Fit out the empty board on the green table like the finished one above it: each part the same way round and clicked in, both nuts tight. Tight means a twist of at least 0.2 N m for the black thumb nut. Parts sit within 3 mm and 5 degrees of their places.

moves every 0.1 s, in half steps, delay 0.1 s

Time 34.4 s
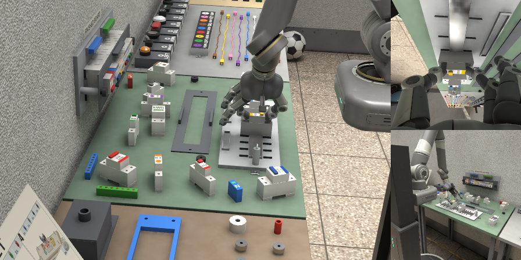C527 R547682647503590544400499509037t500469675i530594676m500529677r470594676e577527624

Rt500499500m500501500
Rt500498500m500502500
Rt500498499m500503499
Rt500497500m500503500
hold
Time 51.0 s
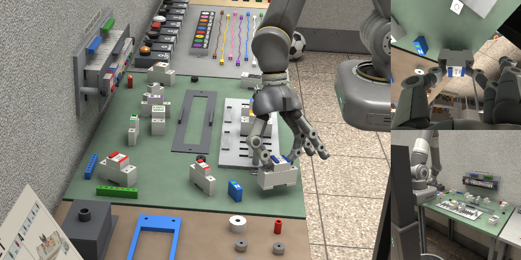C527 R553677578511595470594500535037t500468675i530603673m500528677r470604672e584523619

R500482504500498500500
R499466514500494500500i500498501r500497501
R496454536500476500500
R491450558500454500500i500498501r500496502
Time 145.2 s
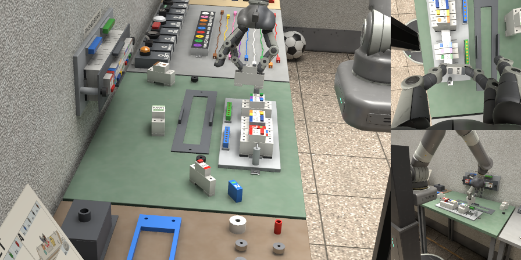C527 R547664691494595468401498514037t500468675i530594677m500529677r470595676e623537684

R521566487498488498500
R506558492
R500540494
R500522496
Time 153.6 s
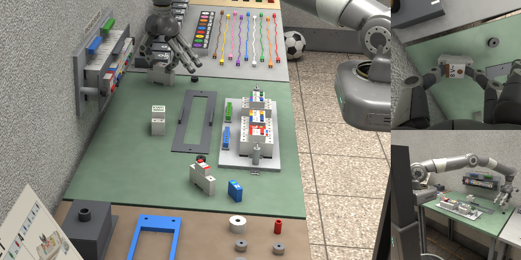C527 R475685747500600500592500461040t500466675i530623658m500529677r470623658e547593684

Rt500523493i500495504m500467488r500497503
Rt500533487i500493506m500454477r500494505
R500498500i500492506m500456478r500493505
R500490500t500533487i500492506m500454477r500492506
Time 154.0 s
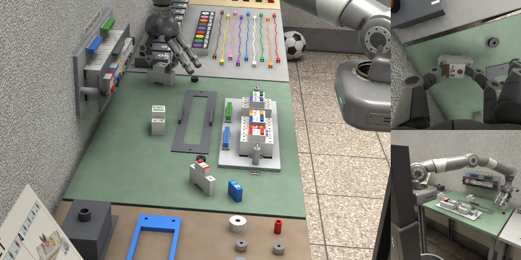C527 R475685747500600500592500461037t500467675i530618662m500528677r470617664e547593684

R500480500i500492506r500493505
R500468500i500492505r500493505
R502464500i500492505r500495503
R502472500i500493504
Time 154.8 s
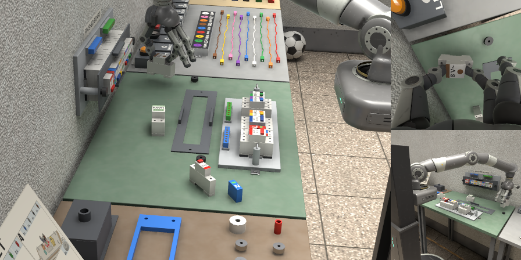C527 R475678747500600500592500461037t500468675i530600674m500528677r470605672e547589683

hold
R502498498r500497501
R517494489500498500500
R533486480r500496502
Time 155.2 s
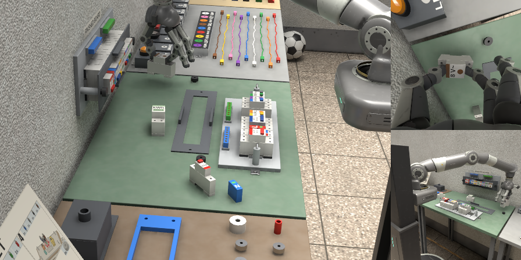C527 R475677747500600500592500461037t500468675i530594676m500528677r470600674e548588683

R548478468500496500500r500496502e531410486
R558476461500494498500
R564476459500494498500
R574472452498492498500
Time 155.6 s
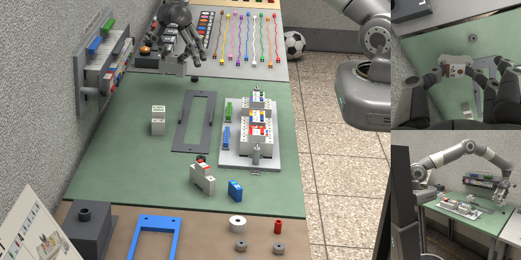C527 R487673740500600501594500465037t500468675i530594676m500528677r470596676e554570679

R587468444498490498500
R595464441500488498500
R599464437500488498500e570412459
R599464437498486498500
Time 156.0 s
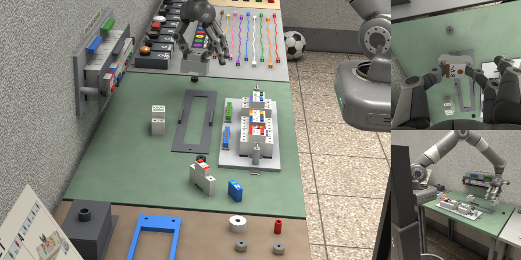C527 R506666728500600501596500473037t500468675i530594676m500528677r470596676e566548670

R601466437498486498500
R601472435498486498500
R601478435498488496500
R601490435498488496500
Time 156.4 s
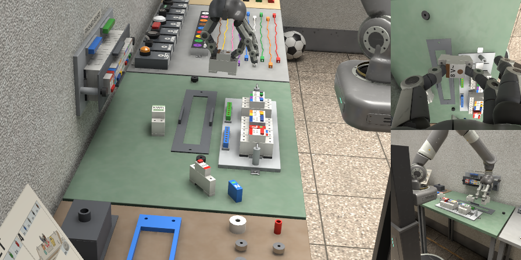C527 R531659711500600501599500484037t500468675i530594676m500528677r470596676e586528656

R599504433498488498500
R583532438498492498500
R563562447498496498500
R536574466e487510523
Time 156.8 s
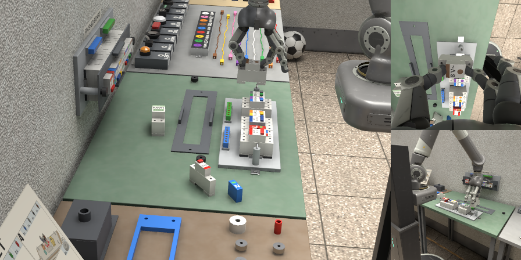C527 R548664699500600501600500490037t500468675i530594676m500528677r470596676e595523649

R513566485498498498500
R502546494
R498526494
R500510496
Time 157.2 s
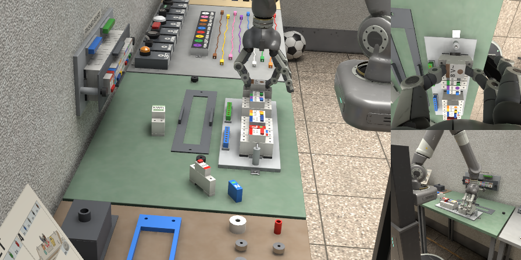C527 R551677695501600500600499491037t500468675i530594676m500528677r470596676e590526655

hold
R500498502
hold
hold
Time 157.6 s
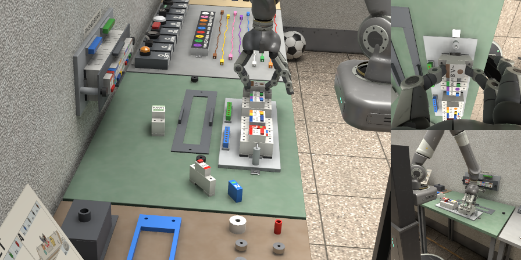C527 R551678695501600500600499491037t500468675i530594676m500528677r470596676e589527656

R500502498
R498506496
R498510496
R500510498
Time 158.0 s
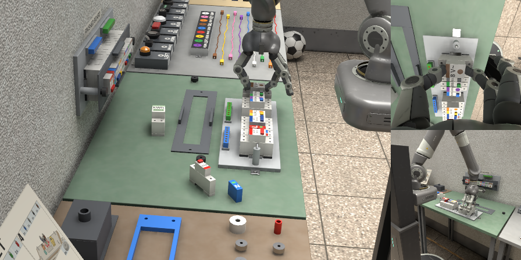C527 R551679695501600500600499491037t500468675i530594676m500528677r470596676e589527656

R500514500500502500500
R500518500
R500526498
R500536498
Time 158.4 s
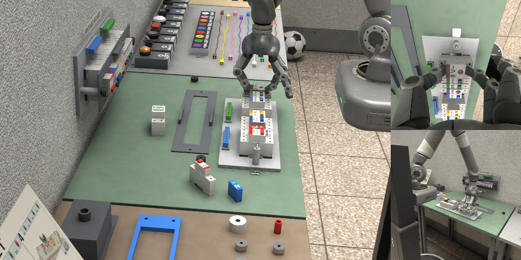C527 R551682694501600501600499491036t500469674i530594676m500528677r470596676e587529658

R500534500
hold
hold
R500510500
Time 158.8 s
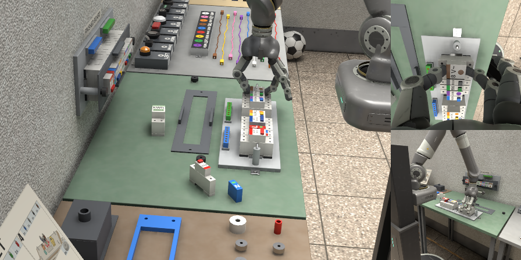C527 R551683694501600501600499491036t500469674i530594676m500529676r470596676e586529658

R500494500
R500494500
hold
hold
Rt500524492m500463485r500499500
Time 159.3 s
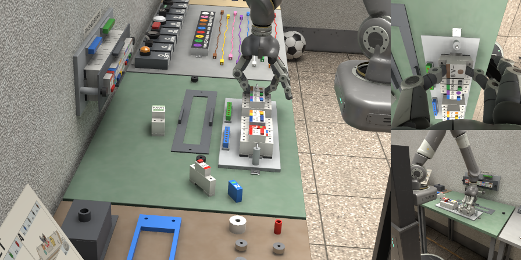C527 R551682694502600500600498491037t500469674i530594676m500529677r470596676e586529657

Rt500508498m500487497
Rt500499500m500501500r500501500
Rt500498500m500502500r500501500
Rt500497500m500502500
Rt500496500m500502500
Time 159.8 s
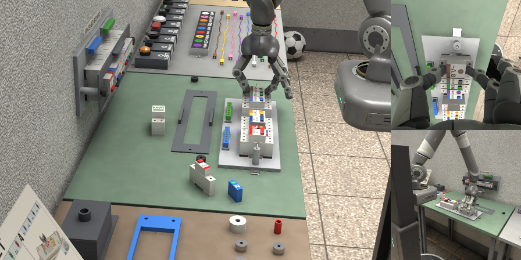C527 R551682694501600500600499491042t500466675i530594676m500532678r470596676e586529657

Ri500504498m500503500r500503498
Rt500499500
Rt500499500i500515492m500502500r500515492
Rt500498501i500519490m500502500r500519489
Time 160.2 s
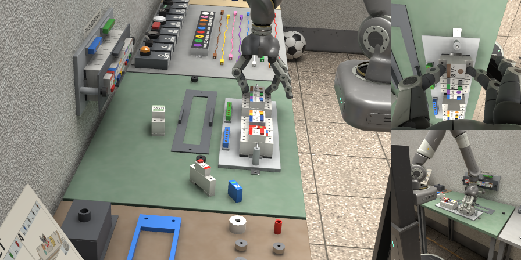C527 R551682694501600500600499491048t500463675i530600673m500535678r470601673e587528657

R500498500i500521487r500517489
R500482500i500514490r500511492
R498464496500498500500t500496500i500509493m500504500r500509493
R491446474500492500500t500496500i500505496r500507494
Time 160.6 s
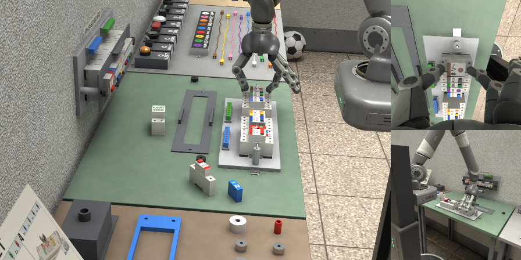C527 R551679694501600500600499491051t500462676i530620661m500536678r470619662e588528656

R481436447500484500500i500503498
R470448420500470498500r500503497
R463468402500456498500
R457484394498444500500r500502498
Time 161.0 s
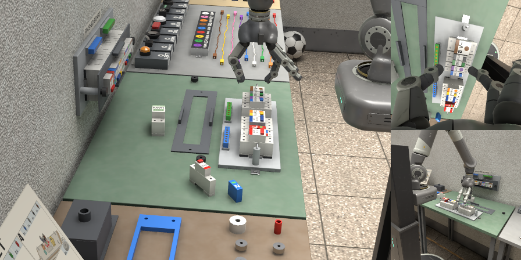C527 R546667681501600501600498509058t500458676i530624658m500540678r470623659e595522645

R459492392498438500500r500503497
R461496394498434500500e501498480
R459498396498432500500e497500486
R461498400498432500500r500504496e491500488
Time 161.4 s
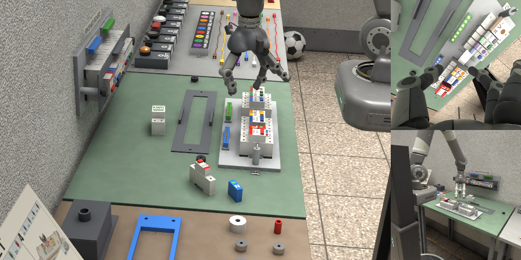C527 R535665654501600502580498560058t500458676i530624657m500540678r470622659e596520636

R463498402498432502500
R463498404498432502500
R463498404498432500500
R463500404498432500500
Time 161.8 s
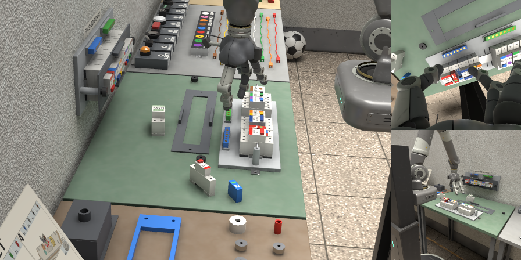C527 R528665635500600502544498590058t500458676i530624657m500540678r470622659e593520634

R463500402498432500500
R461498398498432500500
R459498396498434500500
R459504394498436500500
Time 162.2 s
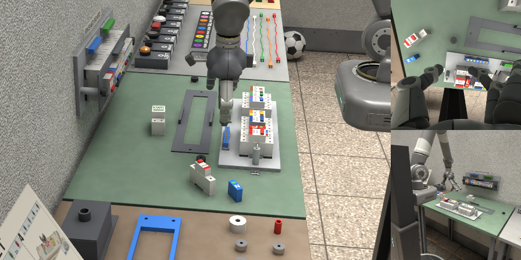C527 R518664609500600502485498599058t500458676i530624657m500540678r470622659e583524631

R459510394498440500500e440528495
R459522398498450500500
R464532408498462500500
R475540435498476502500
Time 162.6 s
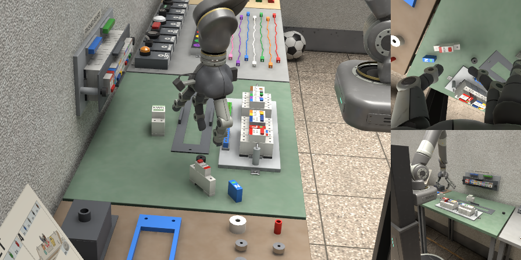C527 R510669587501600501448499585058t500458676i530624657m500540678r470622659e568532627

R486542463498490502500
R495532488
R498518498
R500508502
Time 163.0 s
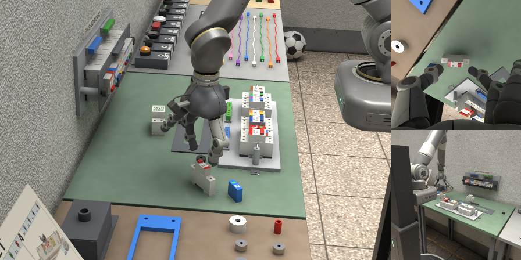C527 R508676582500600500444500583058t500458676i530624657m500540678r470622659e561536625

hold
hold
hold
R502518500500498500500
